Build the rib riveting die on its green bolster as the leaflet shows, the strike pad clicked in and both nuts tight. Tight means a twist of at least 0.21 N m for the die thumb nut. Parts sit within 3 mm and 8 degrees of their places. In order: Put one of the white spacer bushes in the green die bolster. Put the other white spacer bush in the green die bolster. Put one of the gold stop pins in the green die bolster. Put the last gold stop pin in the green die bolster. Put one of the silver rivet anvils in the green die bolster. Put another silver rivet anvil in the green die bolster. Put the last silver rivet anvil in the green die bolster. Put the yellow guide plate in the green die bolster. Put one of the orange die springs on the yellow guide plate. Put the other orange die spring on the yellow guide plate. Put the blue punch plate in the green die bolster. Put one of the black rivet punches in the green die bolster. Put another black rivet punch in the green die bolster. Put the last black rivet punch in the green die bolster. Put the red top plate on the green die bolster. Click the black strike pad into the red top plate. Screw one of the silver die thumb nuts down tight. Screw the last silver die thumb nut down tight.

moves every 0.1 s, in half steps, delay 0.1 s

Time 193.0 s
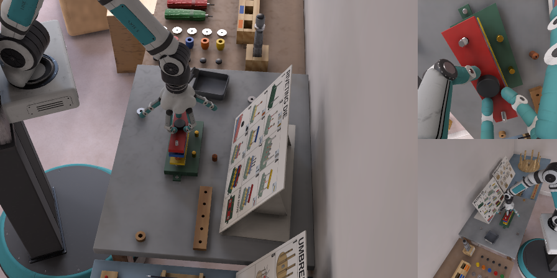C552 R476805505500600500513500401042t500471646i609465632m517524647r483523647l392465633e408668519

R499464498
R499458498l499500499
R497462499
R498476501
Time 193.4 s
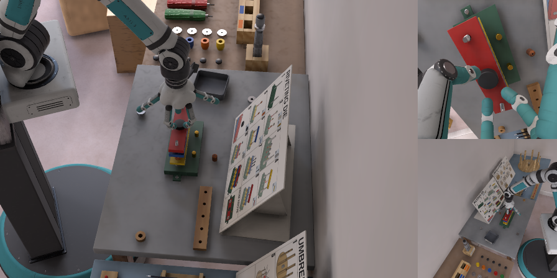C552 R476798505500600500513500401042t500471646i613463629m517524647r483523647l389464631e402666521

Rl497499497
R499498498
hold
hold
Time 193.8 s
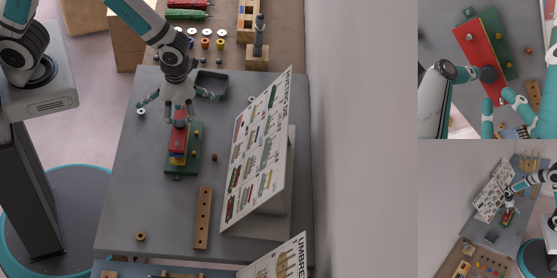C552 R476796505500600500513500401042t500471646i613463629m517524647r483523647l388464630e402666521

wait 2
R500500500
Re508494498
Re513490498
R497500499e514486497
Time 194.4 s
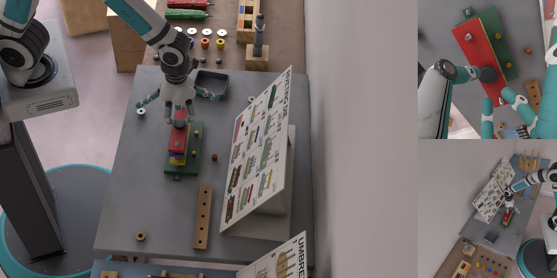C552 R476796505500600500513500401042t500471646i613463629m517524647r483523647l388464630e403665520

Re514486497
Re518482495
Re521480496
Re524478495
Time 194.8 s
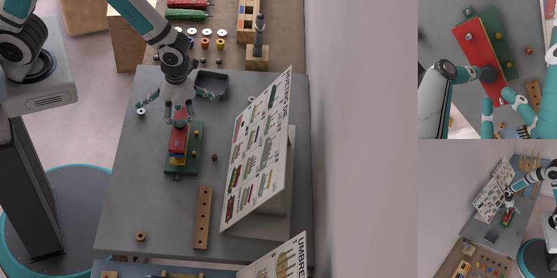C552 R476797505500600500513500401042t500471646i613463629m517524647r483523647l388464630e407661520

Re526478494
Re527476495
Re530476494
Re530474494
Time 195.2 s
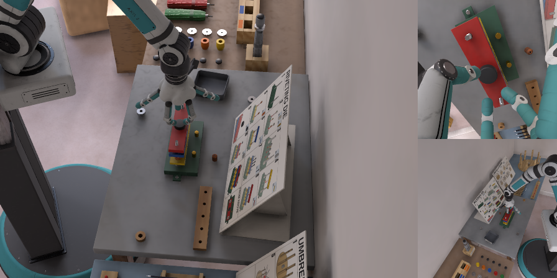C552 R476797505500600500513500401042t500471646i613463629m517524647r483523647l388464630e412656518

Re532476493
Re532476493
Re532478493
Re530478494
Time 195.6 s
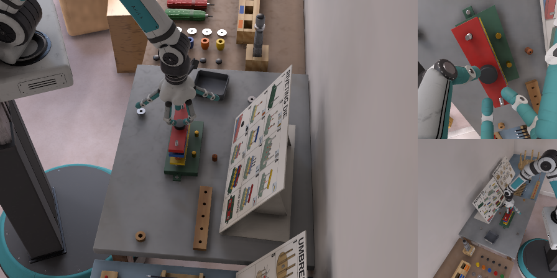C552 R476797505500600500513500401042t500471646i613463629m517524647r483523647l388464630e419650517

Re530480494
Re530480494
Re530482494
Re530482494
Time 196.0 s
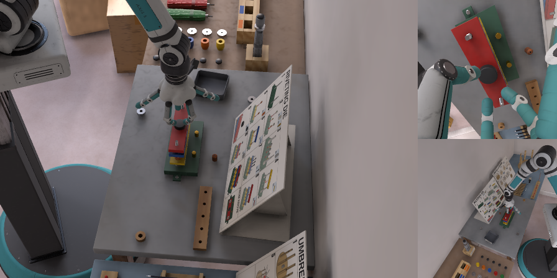C552 R476797505500600500513500401042t500471646i613463629m517524647r483523647l388464630e426646515

Re530482494
Re530484494
Re526486494
Re521488496
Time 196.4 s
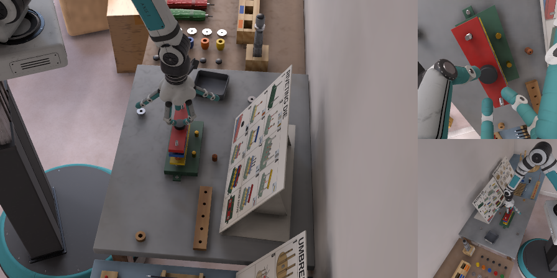C552 R476797505500600500513500401042t500471646i613463629m517524647r483523647l388464630e432643514

Re516490496
Re514492497
Re513492498
R497496499e511494499
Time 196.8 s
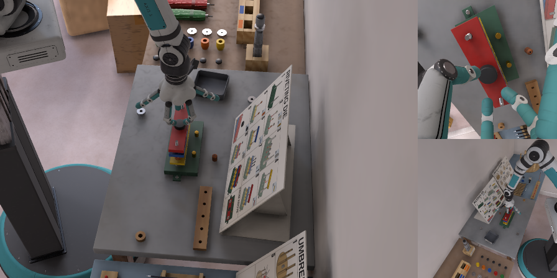C552 R476797505500600500513500401042t500471646i613463629m517524647r483523647l388464630e435641513

Re508496498
hold
hold
hold
